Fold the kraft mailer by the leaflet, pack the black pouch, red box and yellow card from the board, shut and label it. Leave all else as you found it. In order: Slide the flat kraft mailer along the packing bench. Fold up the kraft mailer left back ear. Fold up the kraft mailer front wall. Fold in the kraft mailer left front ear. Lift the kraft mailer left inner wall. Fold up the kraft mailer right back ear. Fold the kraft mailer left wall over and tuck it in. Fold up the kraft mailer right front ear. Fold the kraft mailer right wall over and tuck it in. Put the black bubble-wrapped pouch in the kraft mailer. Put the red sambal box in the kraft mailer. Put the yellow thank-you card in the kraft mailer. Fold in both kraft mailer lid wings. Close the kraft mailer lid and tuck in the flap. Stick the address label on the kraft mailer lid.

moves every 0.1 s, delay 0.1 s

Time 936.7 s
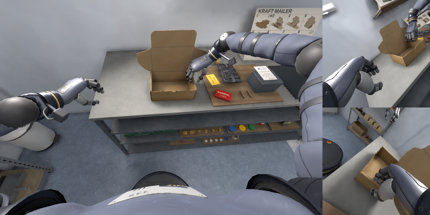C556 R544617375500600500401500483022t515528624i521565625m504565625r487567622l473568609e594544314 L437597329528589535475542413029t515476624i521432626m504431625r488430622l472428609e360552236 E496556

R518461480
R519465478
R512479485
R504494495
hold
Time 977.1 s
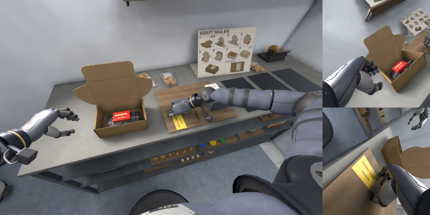C550 R519642357485590542406500467010t517529606i518565608m506544574r490540566l478539560e609568309 L418598313520589540494542409029t515476624i521432626m504431625r488430622l472428609e363554205 E484550

hold
R501503498500500499500
Ri499500500
hold
R501503498
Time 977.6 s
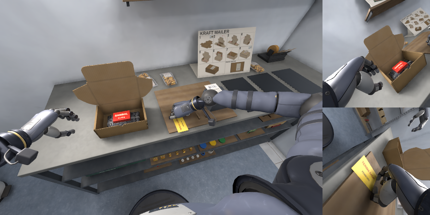C550 R520642354485590542406500467010t517529606i517565608m506544574r490540566l478539560e612568306 L418599313520589540494542409029t515476624i521432626m504431625r488430622l472428609e363554205 E484550

R503503493t500500501
R505503487499501499500
R506503484
R506503485500501500500
R504503491t501499501
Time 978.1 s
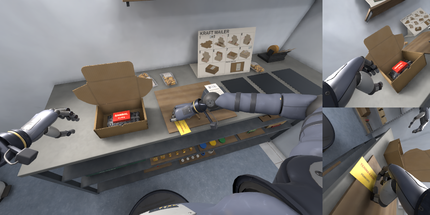C550 R522642350486590542405500468010t517529606i517565608m506544574r490540566l478539560e614567304 L418599313520589540494542409029t515476624i521432626m504431625r488430622l472428609e363554205 E484550

R503503496
Rt502499501
hold
hold
R502503497
R502503495
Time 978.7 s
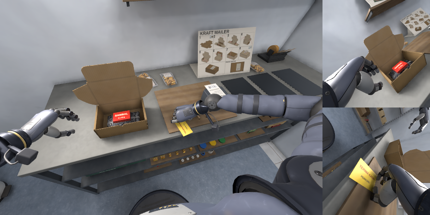C550 R523642348486589542405500469010t517529606i517565608m506544574r490540566l478539560e615567303 L418599313520589540494542409029t515476624i521432626m504431625r488430622l472428609e363554205 E484550

hold
R501503497t502498501
hold
hold
R500498502
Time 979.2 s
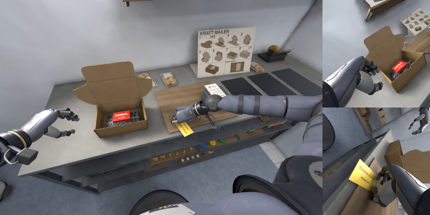C550 R523642347486590542405500469010t517529606i517565608m506544574r490540566l478539560e616566302 L418599313520589540494542409029t515476624i521432626m504431625r488430622l472428609e363554205 E484550

R499492506
R498483506i500500499
R499477503t499501500
R500484501
Rt499501499
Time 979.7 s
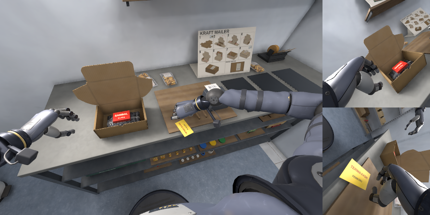C550 R523635349486590542405500469011t518528607i517565607m506544574r490540566l478539560e616564302 L418599313520589540494542409029t515476624i521432626m504431625r488430622l472428609e363554205 E484550

R500500500
hold
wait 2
Rt500499502i500501503m500500501
Rt500494508i499509511m500501511r500499505l501499501
Rt500479517i498523517m499509532r499501524l502497513
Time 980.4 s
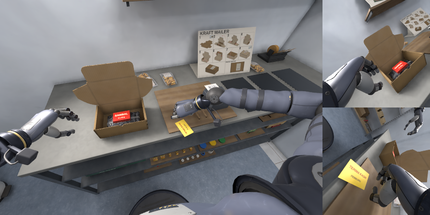C550 R523634349486590542405500469014t518527609i517569613m506543578r490540568l479539560e616564302 L418599313520589540494542409029t515476624i521432626m504431625r488430622l472428609e363554205 E484550

Rt499468515i501532513m498538546r496526549l499509537
Rt499471508i504525505m498559536r497558548l493542546
Rt498480500m499551516r499558527l491562528
Rt498490498i503506498r501540504l495549505
Rm500509499r501517498l499524494
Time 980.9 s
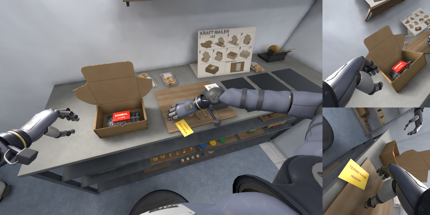C550 R523634349486590542405500469096t516490624i520602625m504602626r487596623l472588609e616564302 L418599313520589540494542409029t515476624i521432626m504431625r488430622l472428609e363554205 E484550

Ri501503499l500511495
hold
hold
Rl500502499
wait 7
R502495493500505506500t500511501i500490501m500494500r500494500l500496502
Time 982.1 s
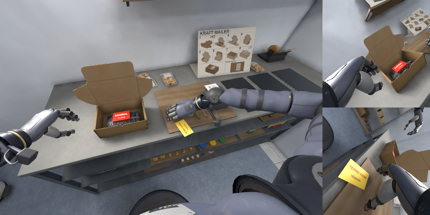C550 R523634349486590542405500469096t515487623i521606624m504607625r488606622l472604602e616564302 L418599313520589540494542409029t515476624i521432626m504431625r488430622l472428609e363554205 E484550

R505491486501509513500t500517501i500484501m500487500r500488500l501491505
R507490483502510515500t500516501i500486500m500487500r500489500
R506491483502510515500t500513500i500488500m500488500r500489500l500494503
R504492485501509513500t500513500i500487500m500488500r500488500l500492503
R503493487501508511500t500512500i500487500m500488500r500489500l500491502
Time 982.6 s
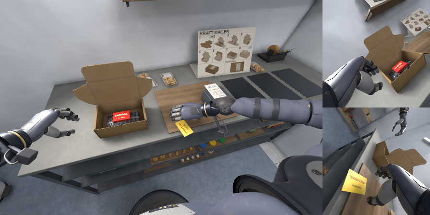C550 R524630343474585547404480483069t515506624i521588625m504592625r488593622l472595607e623562292 L418599313520589540493542409029t515476624i521432626m504431625r488430622l472428609e362554205 E484550

R502494489501507510500t500511500i500488500m500488500r500488500l500489501
R502496492500505508500t500509500i500493500m500488500r500488500l500487500e505504485
R501498495500503505500t500507500i500496500m500489500r500488500l500488500e505509487
R501498496501502504500t500501500i500496500m500495500r500495500l500495500e503509488
R501498496501502504500t500502500i500497500m500497500r500496500l500495500e503507489
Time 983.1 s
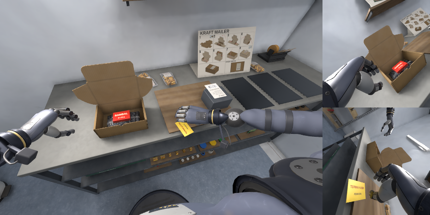C550 R525627338467579551407465493034t515522624i521572625m504572625r488573622l472576609e627562283 L418598313520589540494542409029t515476624i521432626m504431625r488430622l472428609e362554205 E484550

R500499496500502503500t500502500m500499500e504508489
R501498496500502503500t501511498i500495499m500497499e503510487
R501498496501503503500t500502500i500499500m500499500e504509486
R501499496501503504500t500498500i500501500e502510487
R501498496500502504500e503512484
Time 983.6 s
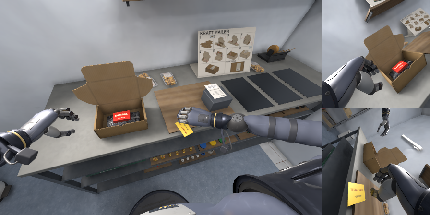C550 R526626336464577553409459497023t516529623i521566625m504568625r488569622l472572609e629567277 L418599313520589540493542409029t515476624i521432626m504431625r488430622l472428609e363554205 E484550

R502498494500504506500e502521474
R504499492501506508500e501528464
R505498490502507509500
R505499488501509511500
R505501487501510514500
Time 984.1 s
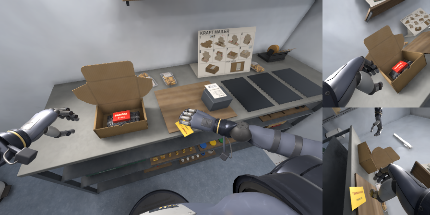C550 R527624331459570558416446505029t515525624i521568625m504569625r488569622l472571609e628583255 L418598313520589540493542409029t515476624i521432626m504431625r488430622l472428609e362554205 E484550

R505504486502510515500
R505506486502511515500
R504507487502511515500
R504508488502511515500e449529445
R504509488501511515500e447521452
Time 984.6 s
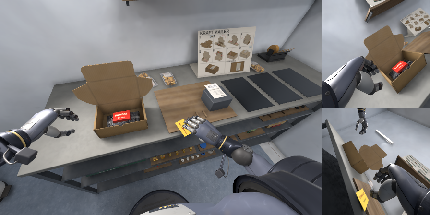C550 R530626325454555569437424519029t515525624i521568625m504569625r488569622l472571609e605605219 L418598313520589540493542409029t515476624i521432626m504431625r488430622l472428609e362554205 E484550

R504509488501511515500e445517458
R503509487501510515500
R504509488501510515500
R504509488502511515500
R503511488502511515500
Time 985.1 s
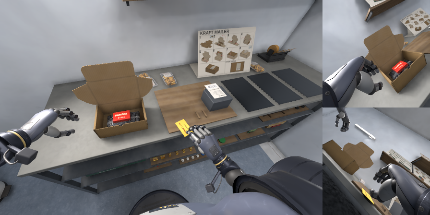C550 R533630319455542579463411526029t515525624i521569625m504569625r488569622l472571609e582611202 L418598313520589540494542409029t515476624i521432626m504431625r488430622l472428609e363554205 E484550

R501518493501509513500e464505493
R500525498501507510500e482508504
R500520501500504506500e493506506
R500508501
hold
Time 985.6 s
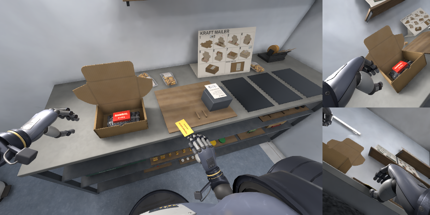C550 R534639316460531586487405528029t515525624i521569625m504569625r488569622l472571609e565614199 L418598313520589540493542409029t515476624i521432626m504431625r488430622l472428609e363554205 E484550

hold
R495503510
R491506519
R491504521
R492501518e500511514
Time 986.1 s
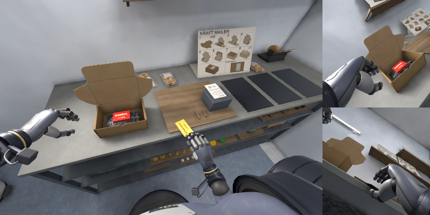C550 R531641320459531586487405528029t515525624i521569625m504569625r488569622l472571609e564617203 L418599313520589540494542409029t515476624i521432626m504431625r488430622l472428609e363554205 E484550

R495499511
hold
hold
hold
Rt500503500i500497500m500496500r499495500l500496500
Rt500504500m500495500l500495500
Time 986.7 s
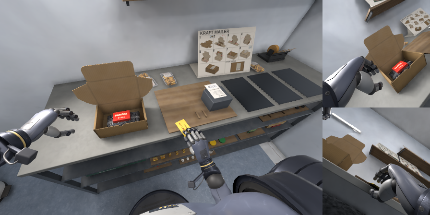C550 R529641325459531586487405528029t515525624i521568625m504569625r488569622l472571609e564619206 L418598313520589540494542409029t515476624i521432626m504431625r488430622l472428609e363554205 E484550

Ri500496500m500495500r500494500l500495500
Rt500503500i500496500m500495500r500494500l500495500
Rt500503500i500496500m500495500r500494500l500495500
Rt500503500i500496500m500495500r500494500l500495500
Rt500503500i500496500m500495500r500494500l501495500
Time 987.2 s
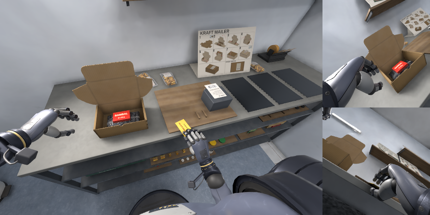C550 R529641325459531586487405528017t515530624i521563625m504561625r487560622l472563609e564619206 L418598313520589540494542409029t515476624i521432626m504431625r488430622l472428609e363554205 E484550

Rt499503500i500496500m500495500r500494500l501495500
Rt499504500i500496500m500495500r500495500l500495500
Rt500504500i500496500m500495500l500495500
Rt500504500i500496500m500496500l500496500
Rt500504500i500496500
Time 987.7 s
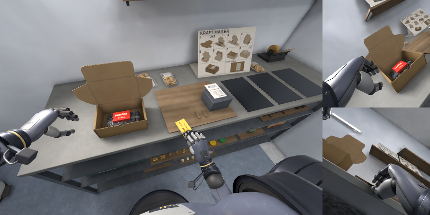C550 R529641325459531586487405528005t515535624i521557625m504553625r487552622l472555609e564619206 L418598313520589540494542409029t515476624i521432626m504431625r488430622l472428609e363554205 E484550

Rt500499500i500495500m500499499
Rt500503499i500499500m500498499r500496499l500496500
Rt501509497i500498498m500496498
Rt502514495i500496497m501496498
Rt501514496m501495498r501497499
